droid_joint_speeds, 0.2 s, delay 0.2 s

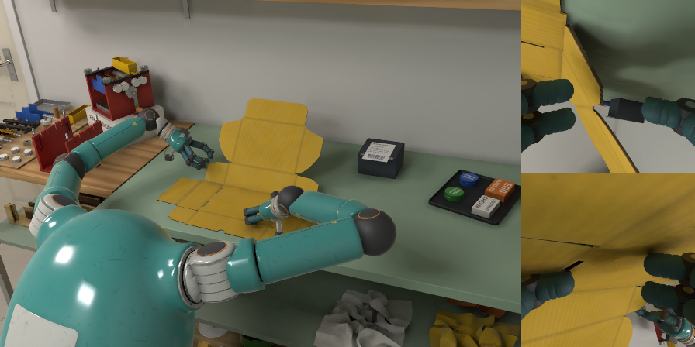R joints 114 86 -86 129 -107 29 126, 517 -86 11, 42 63 -65, -75 65 15, 46, tips 0 -32 130, 12 32 130, -12 31 130. L joints 91 68 -42 69 -55 70 38, 666 198 53, 20 -80 -57, 93 33 -14, 46, tips 0 32 130, 12 -31 131, -12 -31 131. Torso joints 328. Base. Camera -652 -838 942, 73 47 -49, 51 -86 -7

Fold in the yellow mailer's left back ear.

[0.00, 0.00, 0.00, 0.00, 0.00, 0.00, 0.00, 0.61, 0.000, 0.000, 0.000, 0.000, 0.000, 0.000, 0.000, 0.000, 0.000, 0.05, -0.01, -0.06, 0.04, -0.12, 0.06, -0.05, 0.64, 0.000, 0.000, 0.000, 0.000, 0.000, 0.000, 0.000, 0.000, 0.000, 0.000, 0.000, 0.000, 0.00]
